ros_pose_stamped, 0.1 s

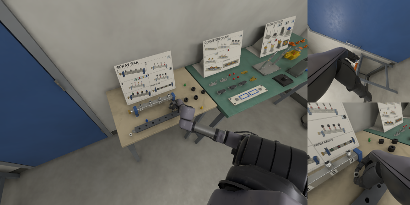R 396 -518 887, 59 16 -80, 10 -99 -13, 3, tips 14 34 124, 22 60 125, 5 43 71, -11 40 63, -27 38 57. L 503 376 929, 42 55 -72, -89 9 -45, 96, tips 15 12 123, 26 -105 124, 5 -106 125, -16 -106 122, -40 -102 103. Base. Head -53 56. Camera 203 -56 1655, 34 -44 -83, -80 -60 0
right_pose: {position: {x: 0.3958, y: -0.5177, z: 0.8872}, orientation: {x: -0.947, y: -0.026, z: -0.311, w: 0.075}}
right_gripper: {position: 0.0032}
right_thumb: {thumb_x: 0.0138, thumb_y: 0.0336, thumb_z: 0.1236}
right_index: {index_x: 0.0216, index_y: 0.0601, index_z: 0.1254}
right_middle: {middle_x: 0.0050, middle_y: 0.0435, middle_z: 0.0708}
right_ring: {ring_x: -0.0114, ring_y: 0.0402, ring_z: 0.0628}
right_little: {little_x: -0.0271, little_y: 0.0376, little_z: 0.0570}
left_pose: {position: {x: 0.5028, y: 0.3762, z: 0.9295}, orientation: {x: -0.674, y: 0.639, z: 0.039, w: 0.369}}
left_gripper: {position: 0.0960}
left_thumb: {thumb_x: 0.0150, thumb_y: 0.0120, thumb_z: 0.1231}
left_index: {index_x: 0.0259, index_y: -0.1054, index_z: 0.1244}
left_middle: {middle_x: 0.0050, middle_y: -0.1062, middle_z: 0.1253}
left_ring: {ring_x: -0.0161, ring_y: -0.1063, ring_z: 0.1217}
left_little: {little_x: -0.0397, little_y: -0.1020, little_z: 0.1032}
base: {forward: 0.0000, left: 0.0000, turn_left: 0.000}
head: {pan: -0.923, tilt: 0.979}

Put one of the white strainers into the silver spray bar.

right_pose: {position: {x: 0.4036, y: -0.5112, z: 0.9207}, orientation: {x: -0.947, y: -0.036, z: -0.309, w: 0.076}}
right_gripper: {position: 0.0000}
right_thumb: {thumb_x: 0.0170, thumb_y: 0.0442, thumb_z: 0.1209}
right_index: {index_x: 0.0206, index_y: 0.0491, index_z: 0.1214}
right_middle: {middle_x: 0.0050, middle_y: 0.0434, middle_z: 0.0686}
right_ring: {ring_x: -0.0114, ring_y: 0.0402, ring_z: 0.0600}
right_little: {little_x: -0.0271, little_y: 0.0375, little_z: 0.0551}
left_pose: {position: {x: 0.5028, y: 0.3759, z: 0.9294}, orientation: {x: -0.674, y: 0.639, z: 0.039, w: 0.369}}
